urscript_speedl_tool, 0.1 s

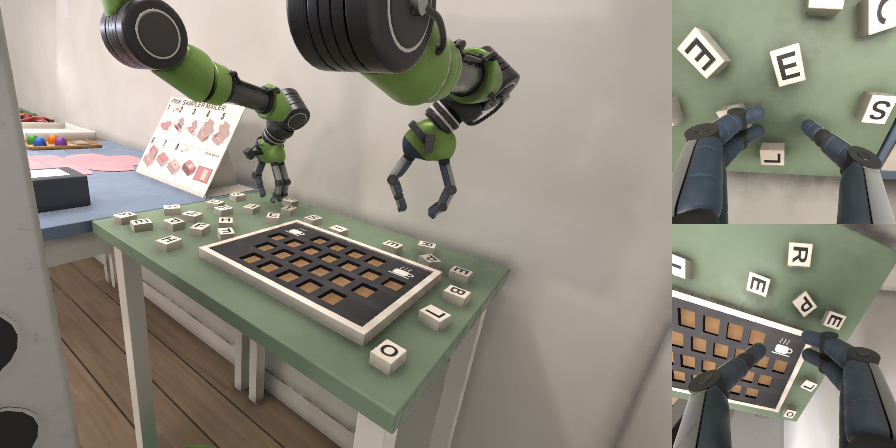R 168 168 636, 0 100 0, 97 0 -24, 38, tips 0 -28 146, 12 27 147, -12 27 147. L -157 254 941, 1 100 -1, -77 1 64, 39, tips 0 28 144, 12 -29 146, -12 -29 146. Base. Camera 296, 3 32 95, 100 -9 0

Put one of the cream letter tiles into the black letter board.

speedl(in_tool([0.000, 0.000, 0.000, 0.00, 0.00, 0.00]), a=5) # right
rq_move(176) # right
set_thumb([0.000, 0.000, 0.000]) # right
set_index([0.000, 0.000, 0.000]) # right
set_middle([0.000, 0.000, 0.000]) # right
speedl(in_tool([-0.020, -0.005, -0.050, 0.00, 0.00, 0.00]), a=5) # left
rq_move(165) # left
set_thumb([0.000, 0.000, 0.000]) # left
set_index([0.000, 0.000, 0.000]) # left
set_middle([0.000, 0.000, 0.000]) # left
set_base([0.000, 0.000, 0.00])
